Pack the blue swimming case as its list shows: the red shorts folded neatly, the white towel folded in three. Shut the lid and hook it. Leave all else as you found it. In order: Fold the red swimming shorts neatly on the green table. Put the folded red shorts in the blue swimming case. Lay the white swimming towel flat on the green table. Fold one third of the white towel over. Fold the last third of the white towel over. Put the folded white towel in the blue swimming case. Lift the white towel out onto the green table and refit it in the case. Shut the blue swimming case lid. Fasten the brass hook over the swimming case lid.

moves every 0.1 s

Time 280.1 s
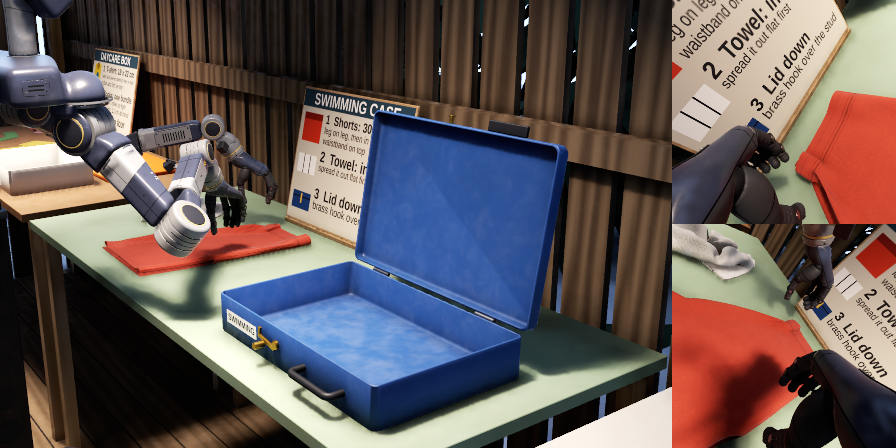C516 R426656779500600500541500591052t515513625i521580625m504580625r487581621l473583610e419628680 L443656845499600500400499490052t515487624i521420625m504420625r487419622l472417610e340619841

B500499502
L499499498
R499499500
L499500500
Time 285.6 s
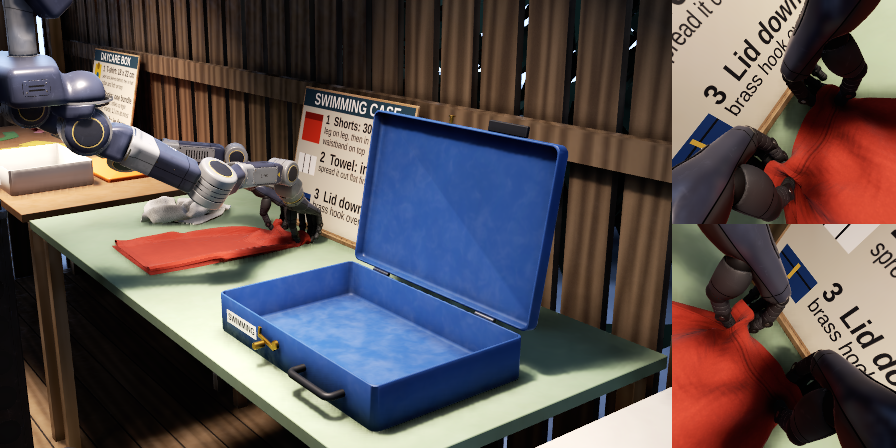C516 R474676814498600495547505588005t517544619i520562624m504565623r487566621l472567610e429615724 L455677841494600499402494483007t517458620i521437624m504434624r487434622l472433610e355617829

Rt501507498i500491498m500495500r500495500l500496500 Lt500494499i499507499m500504500r500505500l500504500
Rr500496500l500496500 Lt500492497i499508498m500504499
Rt501509497i499489497m501495499r500496500 L497502501t501489496i500510498m500505499r500504500l500502500
Rt501512495i499488496m501495498l500497500 L497502501500500501500t501486494i500512496m501506498r500504499l500502500
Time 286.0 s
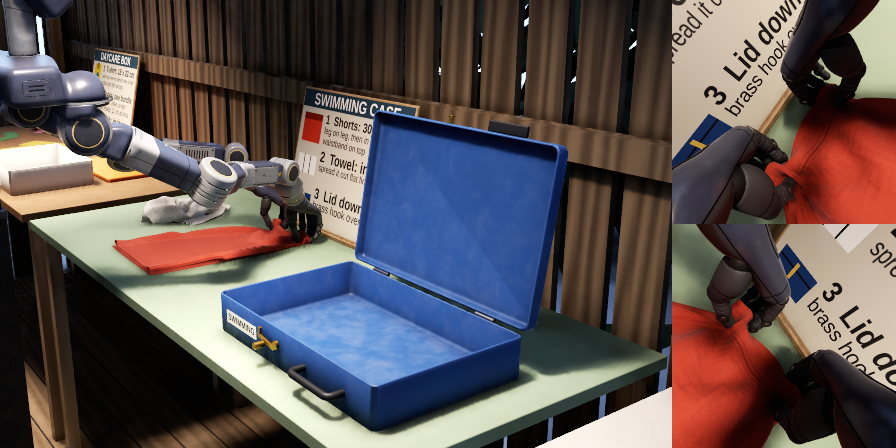C516 R474676814497600495547506588003t517544620i521561624m504562624r487560622l472562610e429614724 L456676841494600499402494484005t517457621i521438624m504437624r487438622l472437610e355617829

Rt501513495i499487496m501494498r500497500 Lt501486494
R499503497498500500500 L497503500t501485494i499513496m500506499l500502500
Rl500499500 Lm500505499r500502500
R499504497t501514494i500486495m500494498r500498500l500498500 L497503500500500502500t501485493i499514496m500505499r500503500l500502500
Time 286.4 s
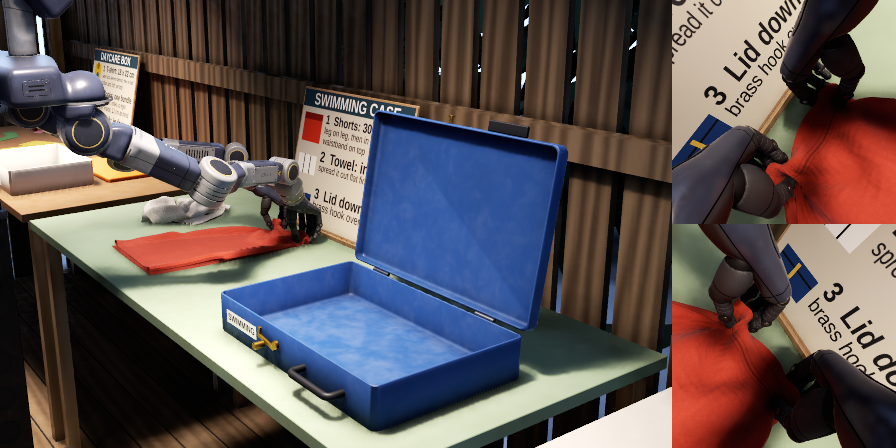C516 R474676814497600494547507588002t517544620i520562625m505561624r487558622l472560610e429614725 L455676841494600499402494484003t517457621i521438625m504439624r487439622l472439610e355617829

Ri500485495 Lt501484492m501506498r500504500l500502500
R499504497499500501500 Lt501484493i500515495
Rm500494498
Rt501515493r500499500 L496504500t501483492m500506498l501501500
